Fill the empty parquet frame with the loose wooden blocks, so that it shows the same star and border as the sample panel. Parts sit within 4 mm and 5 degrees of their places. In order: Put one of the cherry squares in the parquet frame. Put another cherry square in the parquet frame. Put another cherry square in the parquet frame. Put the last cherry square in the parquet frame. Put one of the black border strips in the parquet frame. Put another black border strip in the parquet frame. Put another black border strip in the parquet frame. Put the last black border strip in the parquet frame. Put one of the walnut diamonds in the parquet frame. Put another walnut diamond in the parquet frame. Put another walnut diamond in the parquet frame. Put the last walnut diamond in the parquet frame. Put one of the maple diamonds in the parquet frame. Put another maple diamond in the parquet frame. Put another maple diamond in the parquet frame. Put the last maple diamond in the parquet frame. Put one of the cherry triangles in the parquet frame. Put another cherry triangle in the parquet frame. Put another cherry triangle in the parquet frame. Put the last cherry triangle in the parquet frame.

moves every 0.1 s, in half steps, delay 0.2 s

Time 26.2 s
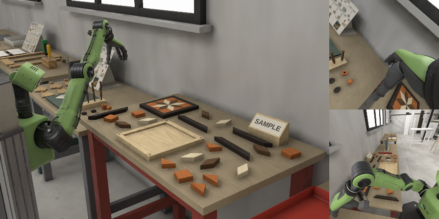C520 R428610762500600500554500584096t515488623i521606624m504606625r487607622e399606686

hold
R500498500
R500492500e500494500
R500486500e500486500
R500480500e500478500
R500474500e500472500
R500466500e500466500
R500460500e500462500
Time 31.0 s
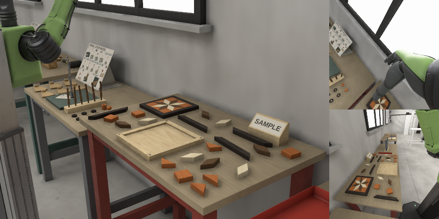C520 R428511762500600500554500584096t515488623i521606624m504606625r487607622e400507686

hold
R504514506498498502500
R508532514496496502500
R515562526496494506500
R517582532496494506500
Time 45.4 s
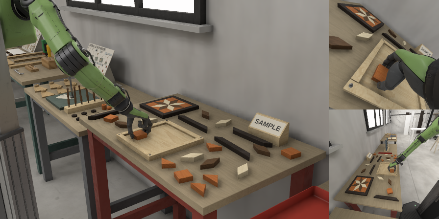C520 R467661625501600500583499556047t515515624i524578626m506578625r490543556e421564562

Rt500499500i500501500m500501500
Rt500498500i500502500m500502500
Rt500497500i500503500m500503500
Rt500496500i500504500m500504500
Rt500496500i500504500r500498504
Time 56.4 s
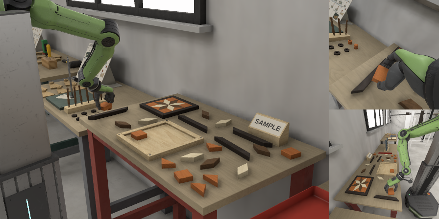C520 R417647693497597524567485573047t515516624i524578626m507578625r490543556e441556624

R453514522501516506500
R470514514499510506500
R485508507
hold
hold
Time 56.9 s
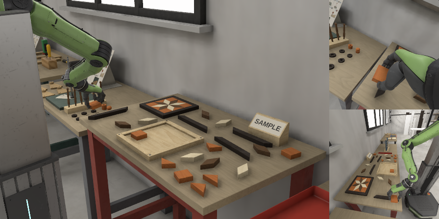C520 R406650699496597525576487564047t515516624i524578626m507578625r490543556e432572621

hold
hold
B498500500
B493500500
B485500500
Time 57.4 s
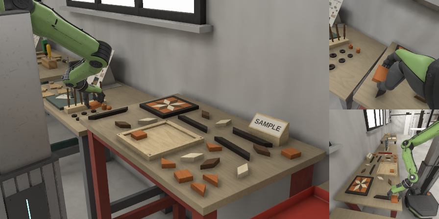C520 R406650699496597525576487564047t515516624i524578626m507578625r490543556e433572621

B477500499
B470500498
B463500498
B456500498
B450500499
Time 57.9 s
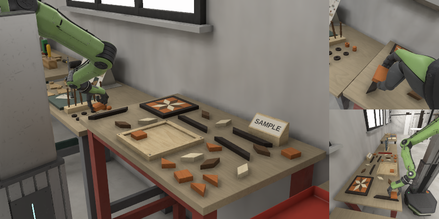C520 R415650689495597525575487564047t515516624i524578626m507578625r490543556e441572611

B445500500
B440500500
B436500500
B432500501
B430500501
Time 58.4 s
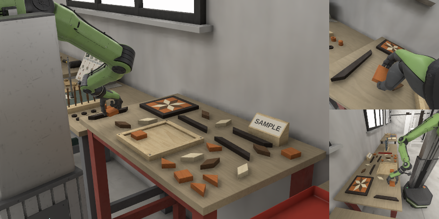C520 R436650668495597525575487564047t515516624i524578626m507578625r490543556e463572590

B429500501
B428500502
B428500502
B429500502
B432500501
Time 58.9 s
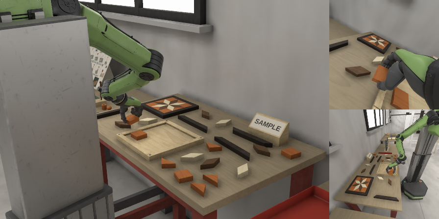C520 R462650640495597525575487565047t515516624i524578626m507578625r490543556e490572562

B435500501
B438500501
B442500502
B447500502
B453500501
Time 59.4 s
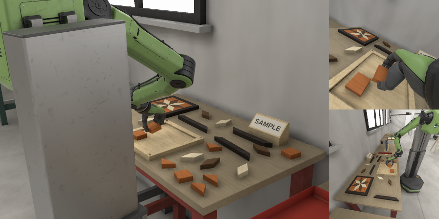C520 R486650616495597525575487565047t515516624i524578626m507578625r490543556e514572538

B460500501
B466500501
B473500500
B481500500
B489500500
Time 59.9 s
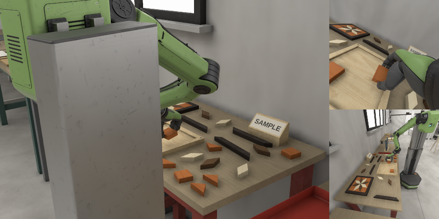C520 R501650601495597526575487565047t515516624i524578626m507578625r490543556e528572524

hold
Ri499494499
hold
hold
hold
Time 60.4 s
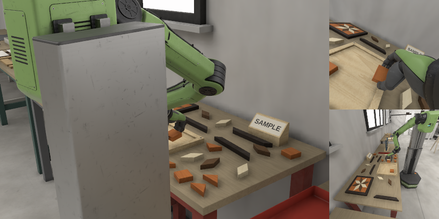C520 R502650599495597525575487565047t515516624i523578625m507578625r490543556e530572522

R492492500 B500500500
R480486504500502500500
R459488508498506500500
R442498507494510503500
R435512502491512508500
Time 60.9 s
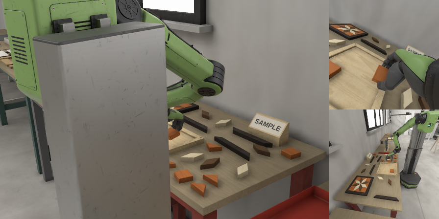C520 R498648600496597525576487564047t515516624i523578625m507578625r490543556e528575522

R439524499490512510500
R455526498491510508500
R473520499493506505500
R487510498
hold
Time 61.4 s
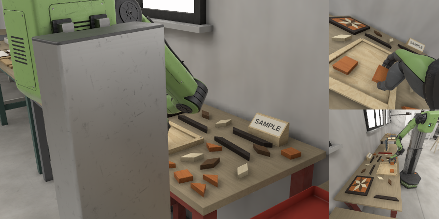C520 R485653600492598518582496557047t515516624i523578625m507578625r490543556e515587522

hold
R500500500
R500502500
R502508500498500500500
R502516500
R502522502496500503500
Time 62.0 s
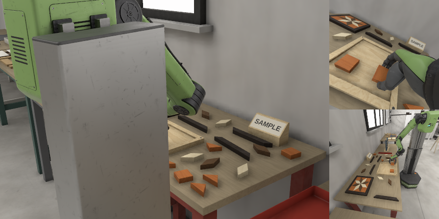C520 R484654600491598518582497557047t515516624i523578625m507578625r490543556e514587522

R500524502
R500520500498500502500
R500516500498500502500
hold
R500502500
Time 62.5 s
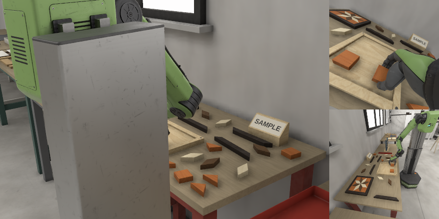C520 R485660600489598515582500557047t515516624i523578625m507578625r490543556e511589521

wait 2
Rt501506500i500497500m500497500
Rt500501500i500500501m500499500
Rt500499500i500502500m500502500
Rt500498500i500503500m500503500
Rt500496500i500504500m500504500
Rt500495500i500504500m500504500r500499502
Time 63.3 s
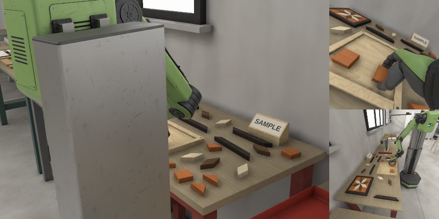C520 R485660600489598515582500557051t515514624i524580626m507580626r490543556e511589521

Rr500499505
Rt500498500r500499505
Rr500499506
Rr500499505
Rr500499504
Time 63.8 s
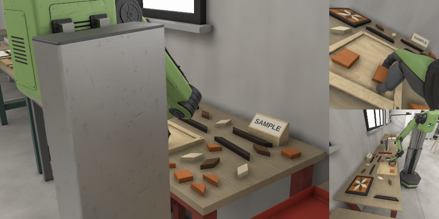C520 R485660600489598515582500557059t515509624i524584626m507584626r490541562e511589521

hold
hold
R500486500502500498500
R499470496504500497500
R505452481505502495500
R513444459505506493500t500497500i500503500m500504500
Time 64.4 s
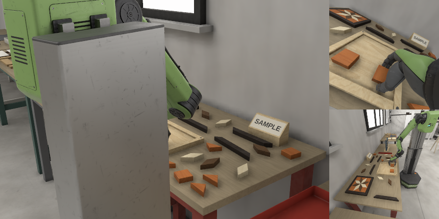C520 R485658600490598516582499557060t515509624i524584626m507584626r490540566e513588521

R524458434502508491500
R533478414501508494500
R537490404497510494500
R538496401495510495500
R538500401495510497500
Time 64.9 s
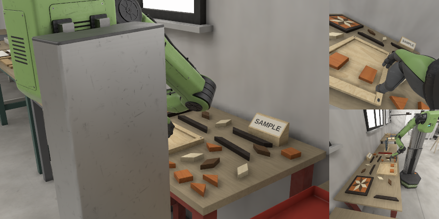C520 R491648584497598519585493552065t515507624i524587626m507587626r490540566e527580515

R539502403493512497500
R539506403493512497500
R541510405491512498500
R542516409492512500500
R539522415492514501500
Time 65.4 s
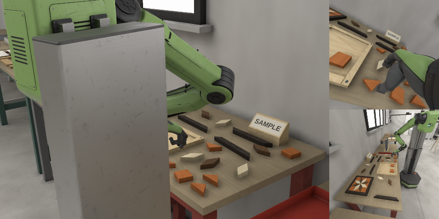C520 R502648558502599514590492543066t515506624i524587626m507588626r490540566e538572505

R529528438492512501500
R517528462494510503500
R507518482
hold
hold
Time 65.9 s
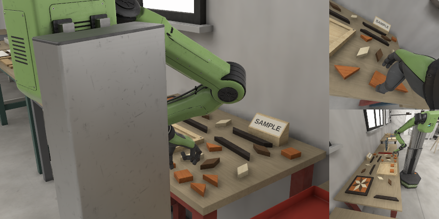C520 R511654541501600508594496534066t515506624i524587626m507588626r490540566e541570496

hold
R500510502
R500520502498500500500
R500528502496500503500
R500534502496500503500
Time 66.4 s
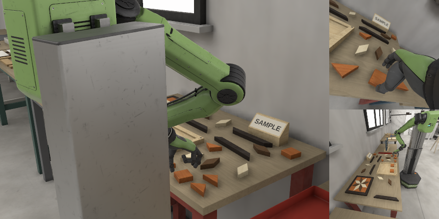C520 R511656541501600507594497533066t515506624i524587626m507588626r490540566e540571496

R500530502496500503500
R498522500
hold
R500504500500500500500
R500500498
